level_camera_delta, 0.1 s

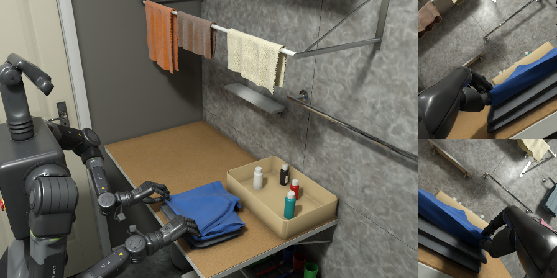R -64 937 1105, 69 58 43, 49 -81 31, 0, tips 15 33 124, 21 48 125, 8 48 126, -13 46 122, -27 48 110. L -179 939 1286, 75 59 31, -54 81 -22, 0, tips 14 -53 120, 26 -58 127, 3 -60 126, -13 -51 121, -28 -53 109. Base. Camera 1806, 0 46 89, 100 1 0

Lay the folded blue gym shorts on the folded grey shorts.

R497512498500500499499t504532486i498481491m497489493l500500500 L498510499501500498500t505482489i494521491m501510495r500500500l500500500 B500500500
